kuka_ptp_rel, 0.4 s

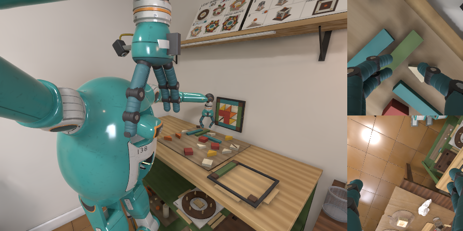R joints 122 84 -71 112 127 -108 -29, 327 -250 451, 0 0 -100, 0 100 0, 126, tips 0 -75 146, 12 74 147, -12 74 147. L joints -12 76 21 72 -111 87 -14, 226 746 77, -6 13 -99, 98 21 -3, 37, tips 0 28 146, 12 -27 147, -12 -27 147. Torso joints 482. Base. Camera 472 -506 534, -38 88 -28, 92 39 0

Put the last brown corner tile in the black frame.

L: PTP_REL {A1 -0.42, A2 -0.10, A3 1.83, A4 -16.47, A5 -1.49, A6 -5.62, A7 -7.54}
L: GRIP(37.6)
